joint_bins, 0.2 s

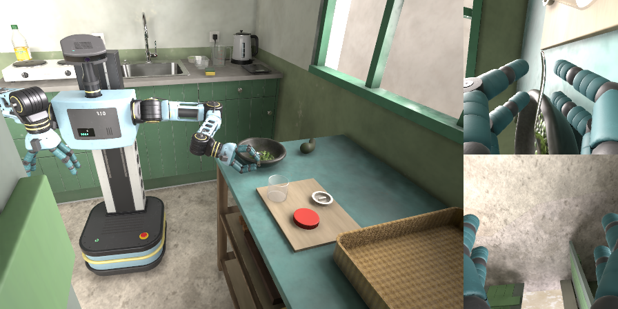R joints 124 10 -103 65 123 -98 -36, 498 -28 142, 0 0 -100, 0 100 0, 112, tips 19 -66 131, 19 66 131, -19 66 131, -19 -66 131. L joints 119 98 -122 118 9 -92 107, 431 633 77, 32 92 -24, 18 -30 -94, 22, tips 18 19 131, 19 -19 131, -19 -19 131, -19 19 131. Torso joints 449. Base. Camera 1316 391 633, -85 15 -50, 16 99 2

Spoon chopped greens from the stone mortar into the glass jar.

128 128 128 128 128 128 128 255 128 128 128 128 128 128 128 128 128 128 128 128 126 127 128 123 127 132 128 42 128 127 128 128 129 128 128 129 128 128 127 128 128 128 128 128
